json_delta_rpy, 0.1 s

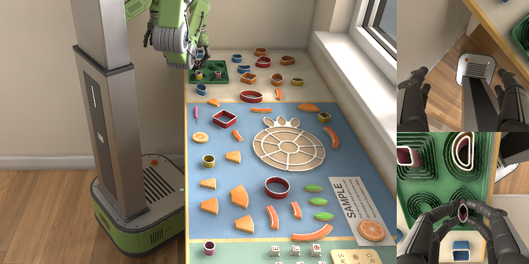R 349 21 30, 0 0 -100, -82 57 0, 10, tips 19 -12 146, 18 14 147, -18 13 147, -18 -13 146. L 239 186 67, 0 0 -100, 11 -99 0, 126, tips 18 74 147, 18 -74 147, -18 -74 147, -18 74 147. Base. Camera -647 -1241 825, 50 63 -60, 79 -61 2

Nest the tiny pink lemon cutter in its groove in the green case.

{"right": {"position": {"x": -0.3, "y": 0.3, "z": 4.6}, "grip": 0.19, "thumb": {"thumb_x": 0.0, "thumb_y": -4.8, "thumb_z": 0.0}, "index": {"index_x": 0.0, "index_y": 4.6, "index_z": 0.0}, "middle": {"middle_x": 0.0, "middle_y": 4.7, "middle_z": 0.0}, "ring": {"ring_x": 0.0, "ring_y": -5.1, "ring_z": 0.0}}}
